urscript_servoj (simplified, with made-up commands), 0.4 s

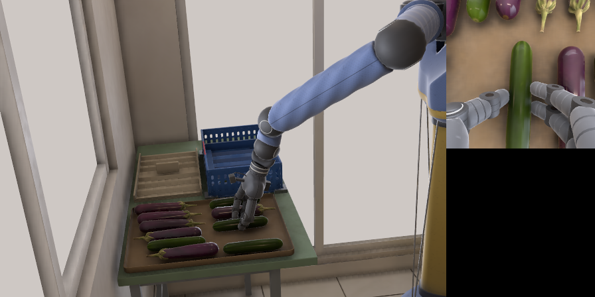R joints 96 2 124 108 38 -14 -39, 561 -745 886, 8 -34 -94, -91 -41 7, 29, tips 0 -28 176, 15 23 178, -15 25 178. Torso joints 822. Base. Camera 2005 -266 1765, -87 -31 -38, -31 95 -7
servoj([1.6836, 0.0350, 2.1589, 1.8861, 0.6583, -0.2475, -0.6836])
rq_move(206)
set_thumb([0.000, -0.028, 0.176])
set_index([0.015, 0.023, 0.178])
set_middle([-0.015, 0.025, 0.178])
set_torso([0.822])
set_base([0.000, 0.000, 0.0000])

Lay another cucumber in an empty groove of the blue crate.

servoj([1.7380, 0.0162, 2.1148, 1.9442, 0.6816, -0.2361, -0.7267])
rq_move(231)
set_thumb([0.000, -0.021, 0.174])
set_index([0.015, 0.016, 0.176])
set_middle([-0.015, 0.020, 0.176])
set_torso([0.818])
set_base([0.000, 0.000, 0.0002])
